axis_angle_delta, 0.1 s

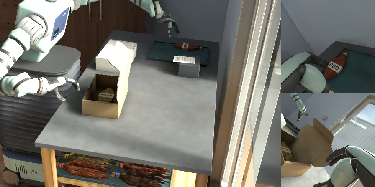R 370 -503 177, 44 37 -82, 62 54 57, 55, tips 12 5 105, 18 73 105, 3 73 105. L 680 358 127, 37 -15 -92, -38 -92 -1, 81, tips 13 8 104, 17 -86 105, 4 -86 106. Base. Camera 870 -1749 982, -15 84 -51, 98 20 4

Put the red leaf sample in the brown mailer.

right position: 0.0 0.0 0.0; thumb: 0.0 0.0 0.0; index: 0.0 0.0 0.0; middle: 0.0 0.0 0.0
left position: 0.9 4.0 -0.3; rotation: 0.00 -0.05 1.00 9.0; thumb: 0.0 0.0 0.0; index: 0.0 0.0 0.0; middle: 0.0 0.1 0.0
base: 0.0 0.0 0.0
